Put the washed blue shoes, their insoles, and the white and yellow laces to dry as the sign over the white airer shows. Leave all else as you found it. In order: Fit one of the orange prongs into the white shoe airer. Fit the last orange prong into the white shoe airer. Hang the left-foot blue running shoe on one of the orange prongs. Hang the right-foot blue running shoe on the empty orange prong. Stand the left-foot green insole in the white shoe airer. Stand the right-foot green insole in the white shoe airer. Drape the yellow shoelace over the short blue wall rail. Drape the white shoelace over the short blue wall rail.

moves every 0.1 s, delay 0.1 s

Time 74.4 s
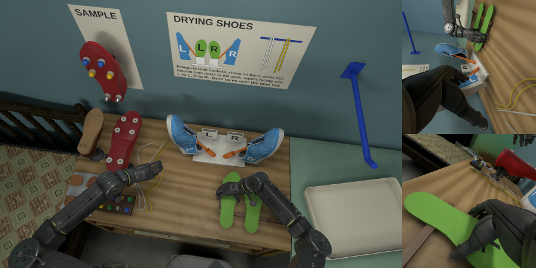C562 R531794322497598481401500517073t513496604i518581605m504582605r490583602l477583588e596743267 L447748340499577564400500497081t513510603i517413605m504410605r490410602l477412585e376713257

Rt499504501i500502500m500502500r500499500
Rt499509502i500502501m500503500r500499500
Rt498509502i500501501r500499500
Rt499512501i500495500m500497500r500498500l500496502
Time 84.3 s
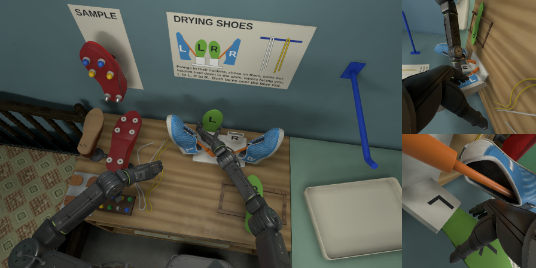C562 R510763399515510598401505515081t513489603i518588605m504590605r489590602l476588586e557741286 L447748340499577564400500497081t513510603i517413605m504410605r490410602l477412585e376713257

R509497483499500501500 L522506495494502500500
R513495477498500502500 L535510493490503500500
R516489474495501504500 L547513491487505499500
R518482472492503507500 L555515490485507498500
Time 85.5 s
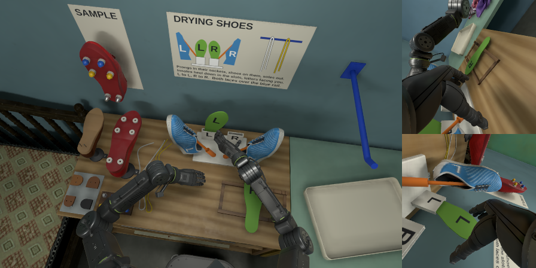C562 R532745371518542589404488525081t513489603i518588605m504590605r489590602l476588586e589749267 L495765331514596523402510518081t513510603i517413605m504410605r490410602l477412585e411744286

R545486459490507508500 L557520489487507499500e545503525
R547491459491508508500 L557519488488506500500e547502523
R549495459492509508500 L558518488488505502500
R550499460493510509500 L558518487488503503500
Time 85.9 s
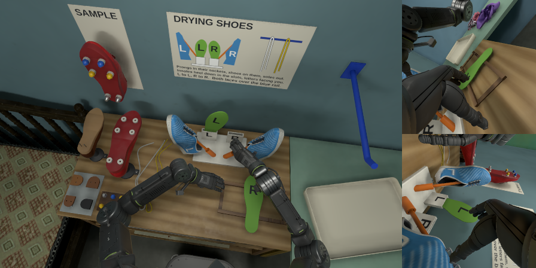C562 R548741357520554582408482534081t513489603i518588605m504590605r489590602l476588586e601748255 L515772327516599505404514525081t513510603i517413605m504410605r490410602l477412585e427745294

R551502461493511509500 L559517487488502504500
R550506463494512509500 L560515486489501505500e559495513
R550508465495514508500 L559513486489499507500e558483517
R549510467495515509500 L558511487490497508500e558477515
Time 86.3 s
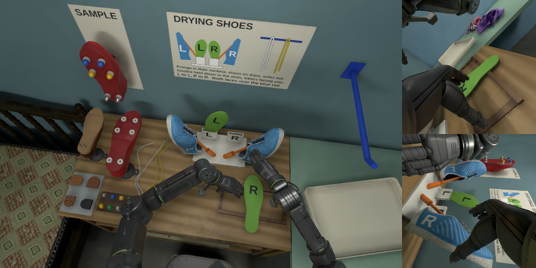C562 R565742343524562575415476547081t513489603i518588605m504590605r489590602l476588586e611745238 L535778322510599490404512526081t513510603i517413605m504410605r490410602l477412585e448744299

R550510468496515509500e514491450 L553511489491495509500e558479508
R550510468496516510500 L549510490494494509500e556483501
R551510469497517511500 L540509491497494507500e545486499
R551508469497518511500 L528508493500495505500e531488499
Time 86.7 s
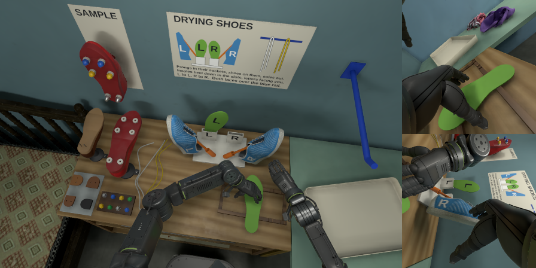C562 R583746332529568567428469562081t513489603i518588605m504590605r489590602l476588586e615742221 L554782318499598480402503520081t513510603i517413605m504410605r490410602l477412585e467737301

R550506469497517510500 L515506496e517492500
R547503469497515509500 L506502499502498501500
R539501473497511507500
R530500479498508505500
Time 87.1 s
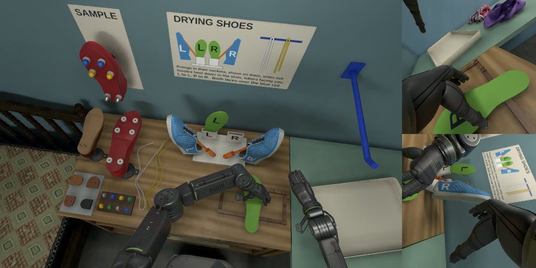C562 R599749321531574559445464575081t513489603i518588605m504590605r489590602l476588586e615739207 L559784316497598481401500517081t513510603i517413605m504410605r490410602l477412585e471735301

R519499487499505503500
R510499493
hold
hold
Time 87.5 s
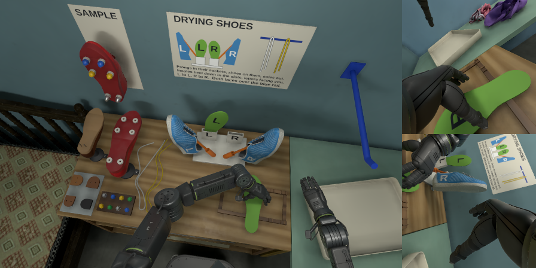C562 R605749317532576557450463578081t513489603i518588605m504590605r489590602l476588586e615738203 L559784316497598481401500516081t513510603i517413605m504410605r490410602l477412585e471735301

hold
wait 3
R497499499 L498500499
hold
hold
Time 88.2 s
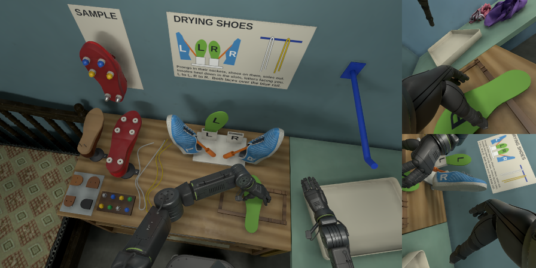C562 R606749317532576556451463579081t513489603i518588605m504590605r489590602l476588586e615738203 L559784317497598481401500516081t513510603i517413605m504410605r490410602l477412585e471735301

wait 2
L499502499
L500505499e504498500
L500512499e505497500
L501516499500501499500e507496500
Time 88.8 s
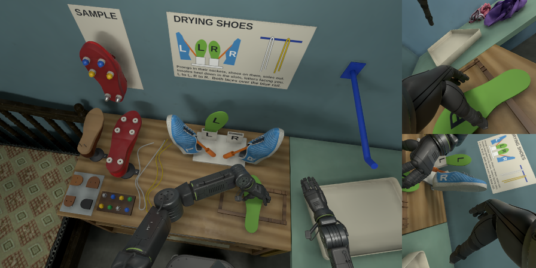C562 R605749317532576556451463579081t513489603i518588605m504590605r489590602l476588586e614738203 L559786316497598481401500516081t513510603i517413605m504410605r490410602l477412585e471735301

L500519499e508497500
L500518499e508498499
L499515500500500500500e507498499
L499510500e506498499
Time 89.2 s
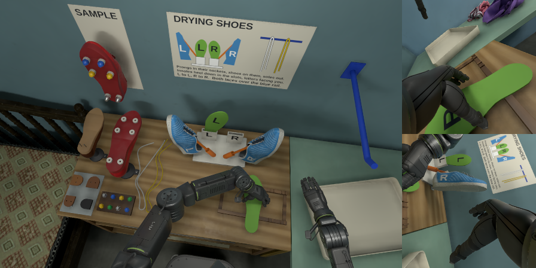C562 R605749317532576556451463579081t513489603i518588605m504590605r489590602l476588586e614738203 L560791316497598481402500517081t513510603i517413605m504410605r490410602l477412585e473734301

L499505499
hold
hold
hold
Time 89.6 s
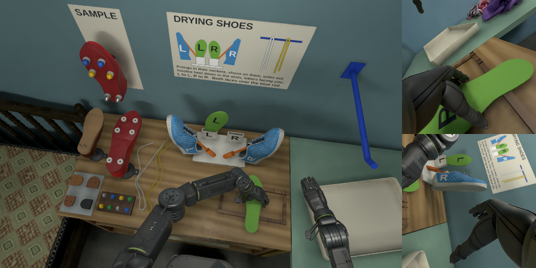C562 R605749317532576556451463579081t513489603i518588605m504590605r489590602l476588586e614738203 L560794316497598481401500517081t513510603i517413605m504410605r490410602l477412585e474733301

Lt500490501i500505500m500506500r500506500l500504502
Lt500485501i500510500m500511500r500511500l500508504
Lt500486501i501510500m500512500r500512500l500508504
Lt500501500i501501499m500512500r500503500l500506503
Lt499495501i500494500m500498500l500501501
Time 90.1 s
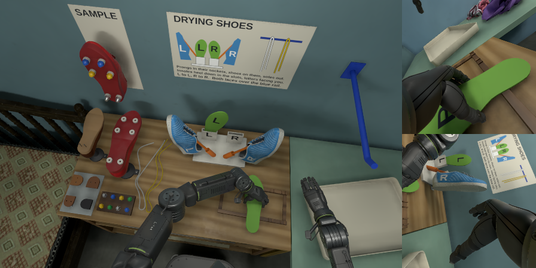C562 R605749317532576556451463579081t513489603i518588605m504590605r489590602l476588586e614738203 L560794316497598481401500517068t513502604i517422606m504420605r490418602l476419589e474734301

Lt499488501i500496501r500501500
Li500500501l500499499
Lm500502500l501501500
Lm500504500r500504501
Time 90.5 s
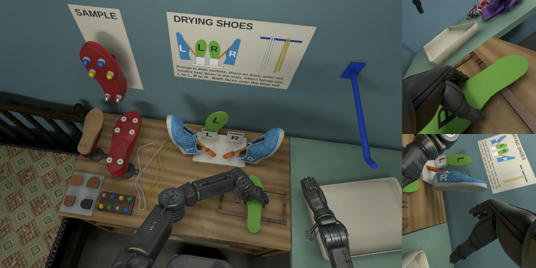C562 R605749317532576556451463579081t513489603i518588605m504590605r489590602l476588586e614738203 L560794316497598481401500517070t514499605i518416606m504417605r489416601l476419590e474734301

Lt498492500r500505501l500499500
Li500503500
Lr501504501
Li500502500
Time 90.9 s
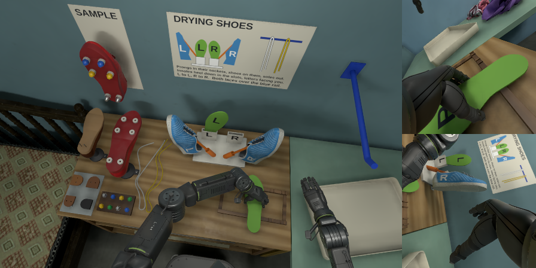C562 R605749317532576556451463579081t513489603i518588605m504590605r489590602l476588586e614738203 L560794316497598481401500517069t513499604i518417606m504418605r489416602l477420590e474734301

hold
Lr501503501
hold
L499496500
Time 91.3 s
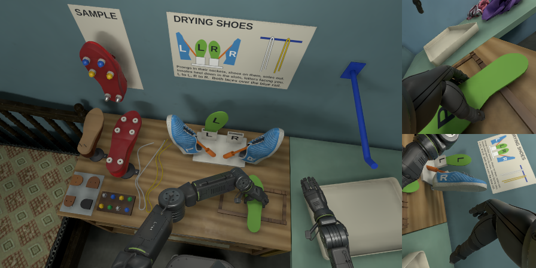C562 R605749317532576556451463579081t513489603i518588605m504590605r489590602l476588586e614738203 L560794316497598481401500517068t513499604i518418606m504418605r490416602l477420590e474734301

L499491499r500502500l500501500
L499483500501500499500t499492501
L499476499504500498500
L499471500508500496500r500503501l499498499
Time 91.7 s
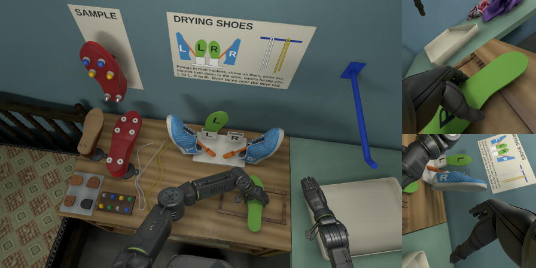C562 R605749317532576556451463579081t513489603i518588605m504590605r489590602l476588586e614738203 L560792317497598481401500517068t513499604i518418606m504418605r490416602l477422591e473733301

L500468500512501493500l499497499
L500465501515501492500
L500461502517502491500r501502500e479479514
L499456505519502492500
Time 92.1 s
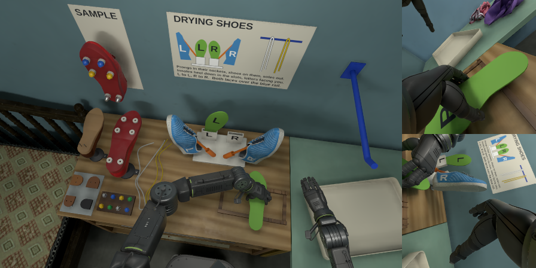C562 R605749317532576556450463579081t513489603i518588605m504590605r489590602l476588586e614738203 L561780318505600496402505518068t513499605i518418606m504418605r490415603l477420590e464727307

L496452507519502492500
L492450510519501493500
L487449513520501493500
L482449518520501494500
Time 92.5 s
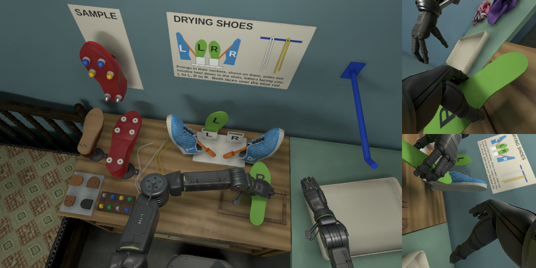C562 R605749317532576556450463579081t513489603i518588605m504590605r489590602l476588586e614738203 L560764321514597519403509522068t513499605i518418606m504418605r490415602l477420590e457718311

L477451523521501495500
L474455529521500495500r500504501
L471460535521499495500
L471467541520499495500
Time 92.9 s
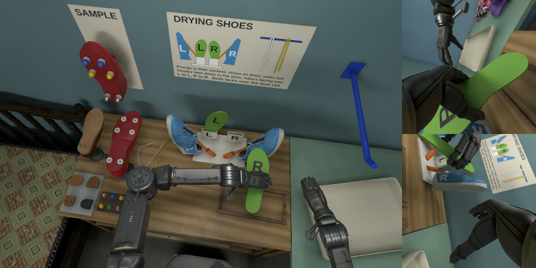C562 R605749317532576556450463578081t513489603i518588605m504590605r489590602l476588586e614738203 L553749329519590539404510525068t513499605i518418606m504418605r490415602l477420590e449712313

L472472547520499496500e473486500
L476478551520498497500e481488500
L480482555520497497500
L485487556519497497500
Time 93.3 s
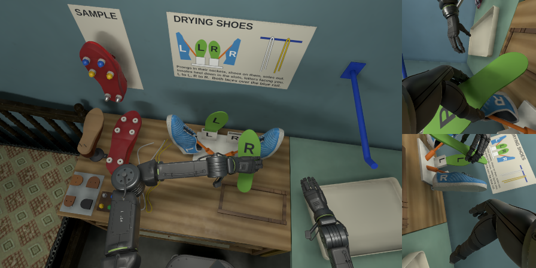C562 R605749317532576556450463579081t513489603i518588605m504590605r489590602l476588586e614738203 L544738345523577560404509526068t513499605i518418606m504418605r490416602l477420590e439707313

L489491559519497497500
L493494559519497497500
L497497559519496498500
L501500558520495498500
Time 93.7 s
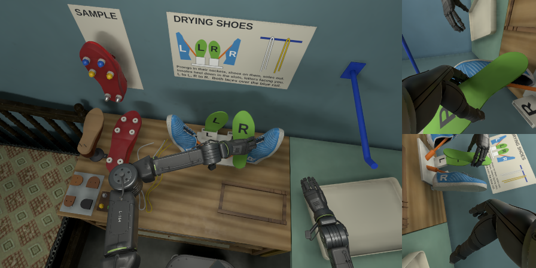C562 R605749317532576556451463579081t513489603i518588605m504590605r489590602l476588586e615738203 L540734369523559578403507524068t513499605i518418606m504418605r490416602l477420590e440707313

L504503555520495498500
L505505550520495499500
L505506542520494500500
L504507531518495500500
